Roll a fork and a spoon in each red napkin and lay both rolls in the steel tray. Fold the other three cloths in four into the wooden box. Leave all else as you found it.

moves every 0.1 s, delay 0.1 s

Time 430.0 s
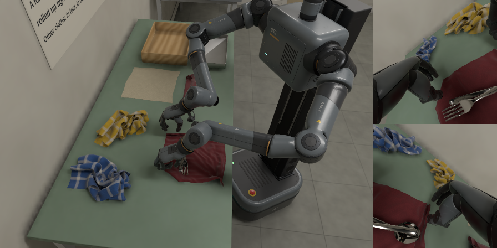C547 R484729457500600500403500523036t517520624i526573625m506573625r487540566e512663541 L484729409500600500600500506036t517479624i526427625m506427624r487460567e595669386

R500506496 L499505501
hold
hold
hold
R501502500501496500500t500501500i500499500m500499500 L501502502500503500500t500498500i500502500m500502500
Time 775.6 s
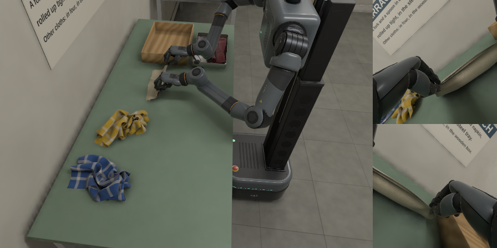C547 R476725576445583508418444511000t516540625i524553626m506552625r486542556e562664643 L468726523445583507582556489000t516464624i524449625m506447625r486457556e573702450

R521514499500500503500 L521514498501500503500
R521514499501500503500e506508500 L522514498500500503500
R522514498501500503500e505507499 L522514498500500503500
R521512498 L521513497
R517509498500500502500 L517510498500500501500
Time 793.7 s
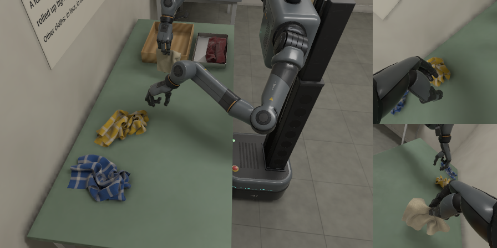C547 R477691558501600504477504403000t517537625i524551625m506550625r486543556e545603624 L471708476500600500600500491036t517479623i526427625m506427625r487460567e569680424

R503489532504499499500e512505520
R503495535503501499500e512505519
R503497536502501499500
R503498536502501499500
R503498536502501499500e512507516
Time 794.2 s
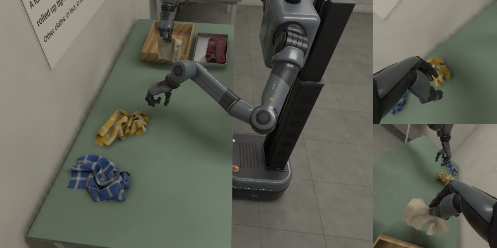C547 R478686576502600510477510403000t517537625i524551625m506550625r486543556e552604634 L471708476500600500600500491036t517479623i526427625m506427625r487460567e569680424

R503498535502501499500
R503498536503500499500
R503498536503500499500
R503498536502501499500e512506512
R503498535502501499500e511508512
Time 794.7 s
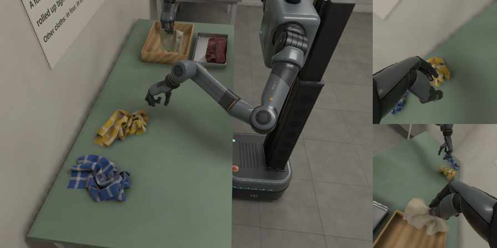C547 R480685594503599513476514404000t517537625i524551625m506550625r486543556e558606640 L471708476500600500600500491036t517479623i526427625m506427625r487460567e569680424

R503498536502501499500
R503499536503501499500
R503500536503500499500
R503500535503500499500
R503500536504500499500
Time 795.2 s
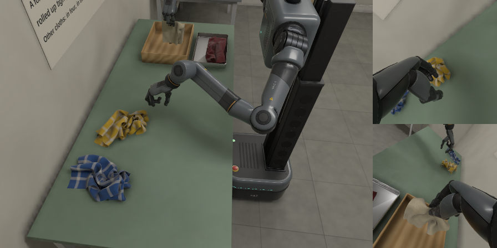C547 R482684613505598517475518405000t517537625i524551625m506550625r486543556e563609645 L471708476500600500600500491036t517479623i526427625m506427625r487460567e569680424

R503501535504500499500
R503501535504500499500
R503501536504500499500
R503501536504500499500
R503501535503500499500
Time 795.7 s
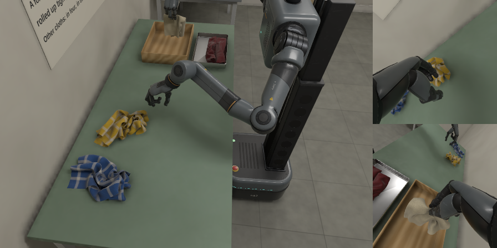C547 R483685633506597524475525406000t517537625i524551625m506550625r486543556e566611647 L471708476500600500600500491036t517479623i526427625m506427625r487460567e569680424

R503500535503500499500
R503501536504500499500
R503501535504500499500
R504502535504500499500
R503505533504500499500
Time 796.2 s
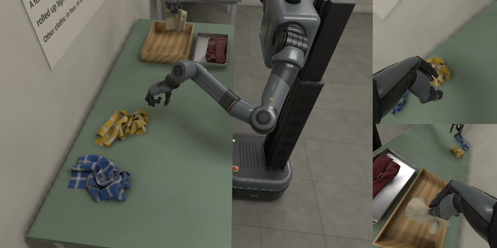C547 R485686655508595530476531408000t517537625i524551625m506550625r486543556e566614648 L471708476500600500600500491036t516479623i526427625m506427625r487460567e569680424

R502511531504499499500
R502518527505498499500
R502523524505498499500
R502521518504498499500
R501515513503499500500
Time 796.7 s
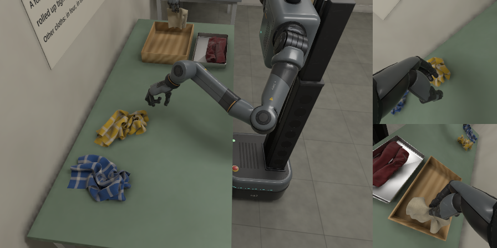C547 R486694670509592537479538410000t517537625i524551625m506550625r486543556e562620648 L471708476500600500600500491036t517479623i526427625m506427625r487460567e569680424

R501508506502499500500
hold
R500499500501500500500
hold
R500500500
